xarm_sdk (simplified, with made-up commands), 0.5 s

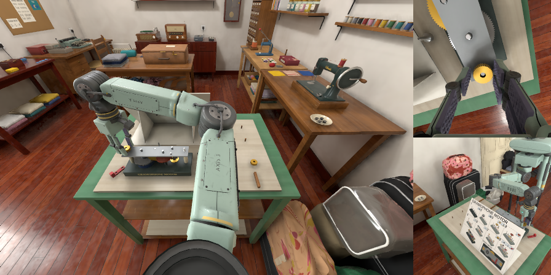R 697 235 896, 0 1 -100, -87 49 0, 36. Camera 238 -14 1315, 73 -12 -67, -16 -99 0
arm.set_servo_cartesian([697.4, 235.2, 895.5, 179.9, 0.3, -119.6])
arm.set_gripper_position(253)

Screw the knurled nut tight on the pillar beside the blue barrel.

arm.set_servo_cartesian([697.3, 234.3, 895.4, 179.9, 0.3, -129.6])
arm.set_gripper_position(0)
